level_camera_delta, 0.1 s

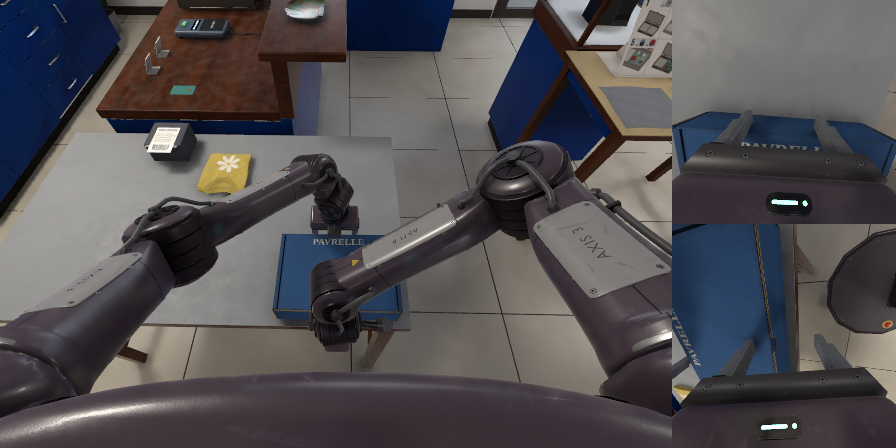R 2 717 203, 0 95 30, -1 30 -95, 86. L -2 726 436, 1 98 17, 100 0 -2, 90. Base. Head 0 57. Camera 791, 0 84 54, 100 0 0

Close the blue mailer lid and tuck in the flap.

R500503500500500500499 L500500500 B500500500
